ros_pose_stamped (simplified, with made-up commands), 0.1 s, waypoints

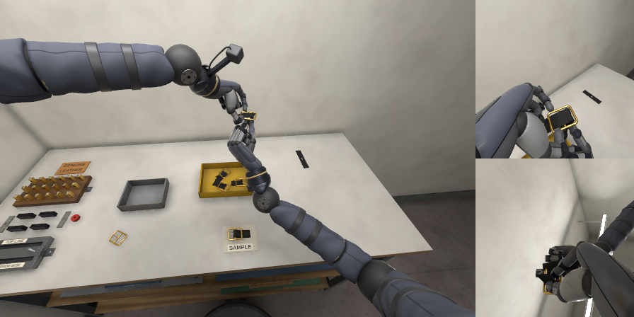R 575 -28 306, 80 -27 54, 9 94 34, 0, tips 14 38 125, 17 51 125, 7 45 65, -10 42 58, -22 41 53. L 589 -18 319, -12 -45 -88, -97 24 1, 21, tips 18 -22 107, 17 -70 108, 6 -45 63, -10 -43 57, -22 -42 51. Base. Head 0 46. Camera 131 0 620, 69 0 -72, 0 -100 0
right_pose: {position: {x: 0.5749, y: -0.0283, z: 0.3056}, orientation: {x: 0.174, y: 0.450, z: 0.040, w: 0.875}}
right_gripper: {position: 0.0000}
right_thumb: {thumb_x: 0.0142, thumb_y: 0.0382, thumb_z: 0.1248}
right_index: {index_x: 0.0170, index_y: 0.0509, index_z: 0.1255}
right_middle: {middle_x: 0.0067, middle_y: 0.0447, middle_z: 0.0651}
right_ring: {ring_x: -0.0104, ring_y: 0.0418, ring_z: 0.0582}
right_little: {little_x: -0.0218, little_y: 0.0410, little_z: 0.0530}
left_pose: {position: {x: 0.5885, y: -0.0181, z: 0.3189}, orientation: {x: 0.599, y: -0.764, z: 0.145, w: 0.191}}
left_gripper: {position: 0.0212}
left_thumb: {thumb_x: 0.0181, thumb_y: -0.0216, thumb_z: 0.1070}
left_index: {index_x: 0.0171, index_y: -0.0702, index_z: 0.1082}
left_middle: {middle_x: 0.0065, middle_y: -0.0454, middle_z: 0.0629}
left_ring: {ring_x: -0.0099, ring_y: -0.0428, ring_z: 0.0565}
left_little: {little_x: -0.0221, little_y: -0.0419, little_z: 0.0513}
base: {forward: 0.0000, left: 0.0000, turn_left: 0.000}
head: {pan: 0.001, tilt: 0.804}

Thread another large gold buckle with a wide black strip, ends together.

right_pose: {position: {x: 0.5769, y: -0.0262, z: 0.3056}, orientation: {x: 0.155, y: 0.454, z: 0.029, w: 0.877}}
right_gripper: {position: 0.0005}
right_thumb: {thumb_x: 0.0155, thumb_y: 0.0478, thumb_z: 0.1217}
right_index: {index_x: 0.0181, index_y: 0.0431, index_z: 0.1228}
right_ring: {ring_x: -0.0106, ring_y: 0.0420, ring_z: 0.0579}
right_little: {little_x: -0.0211, little_y: 0.0406, little_z: 0.0533}
left_pose: {position: {x: 0.5891, y: -0.0173, z: 0.3188}, orientation: {x: 0.599, y: -0.764, z: 0.145, w: 0.191}}
left_gripper: {position: 0.0060}
left_thumb: {thumb_x: 0.0177, thumb_y: -0.0282, thumb_z: 0.1043}
left_index: {index_x: 0.0183, index_y: -0.0609, index_z: 0.1047}
left_middle: {middle_x: 0.0065, middle_y: -0.0445, middle_z: 0.0637}
left_ring: {ring_x: -0.0099, ring_y: -0.0428, ring_z: 0.0568}
left_little: {little_x: -0.0216, little_y: -0.0416, little_z: 0.0516}
head: {pan: 0.001, tilt: 0.798}
